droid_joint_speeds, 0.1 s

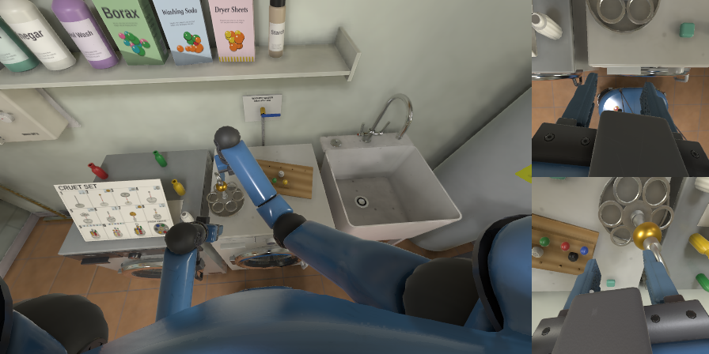R joints -32 34 82 1 -107 -163, 562 92 261, 13 9 -99, -27 96 6, 56. L joints -10 -23 141 0 -92 0, 364 166 217, 42 -8 -90, -18 -98 0, 57. Torso joints 839. Base. Camera 103 -6 903, 56 -5 -83, -8 -100 0

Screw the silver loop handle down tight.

[-0.13, -0.01, 0.01, -0.02, -0.01, 0.12, 0.40, 0.03, 0.02, -0.02, 0.02, -0.01, -0.02, 0.40, 0.000, 0.000, 0.000, 0.00]
